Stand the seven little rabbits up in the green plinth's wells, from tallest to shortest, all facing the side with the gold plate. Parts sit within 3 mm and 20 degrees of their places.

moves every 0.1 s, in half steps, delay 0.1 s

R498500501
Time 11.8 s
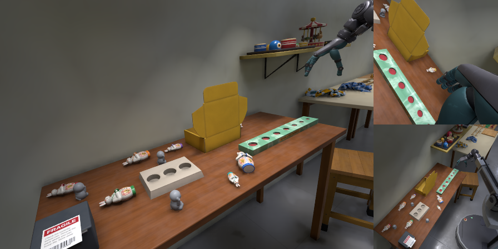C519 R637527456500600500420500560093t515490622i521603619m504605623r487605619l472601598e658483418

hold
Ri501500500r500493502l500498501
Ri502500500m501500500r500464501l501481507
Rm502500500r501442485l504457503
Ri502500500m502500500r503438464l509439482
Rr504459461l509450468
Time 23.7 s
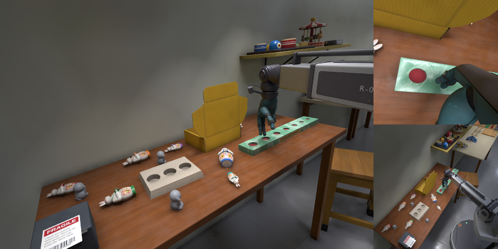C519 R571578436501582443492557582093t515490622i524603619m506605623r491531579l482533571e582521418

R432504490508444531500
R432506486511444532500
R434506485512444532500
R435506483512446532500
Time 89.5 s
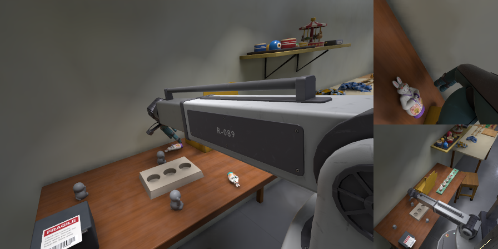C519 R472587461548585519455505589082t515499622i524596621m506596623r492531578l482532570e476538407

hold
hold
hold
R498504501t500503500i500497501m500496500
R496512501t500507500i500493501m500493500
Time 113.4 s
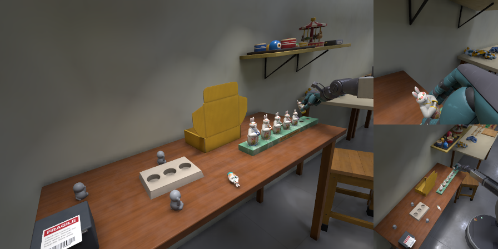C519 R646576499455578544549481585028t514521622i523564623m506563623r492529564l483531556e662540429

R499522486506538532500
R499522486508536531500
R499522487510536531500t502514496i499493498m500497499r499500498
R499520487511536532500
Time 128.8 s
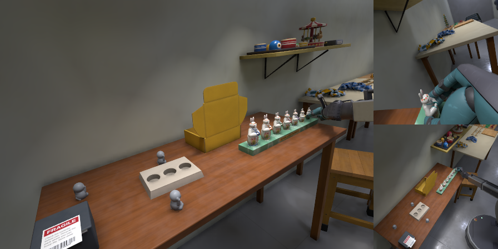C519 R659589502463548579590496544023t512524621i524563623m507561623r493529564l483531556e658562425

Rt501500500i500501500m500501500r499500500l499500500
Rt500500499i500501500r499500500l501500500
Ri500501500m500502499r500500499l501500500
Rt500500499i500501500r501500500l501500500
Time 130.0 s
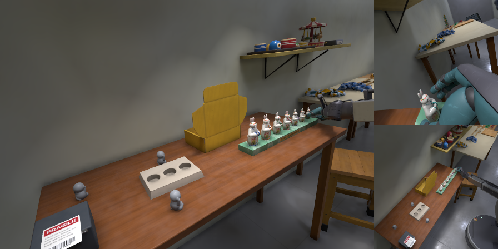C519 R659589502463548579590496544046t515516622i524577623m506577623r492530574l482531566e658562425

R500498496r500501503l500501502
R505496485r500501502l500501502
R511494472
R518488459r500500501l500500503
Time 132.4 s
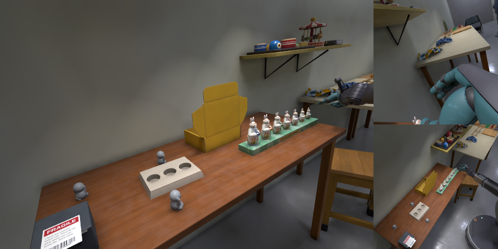C519 R666568488463548579589496545043t515518622i524576623m506577623r491531578l482532570e664544410

done
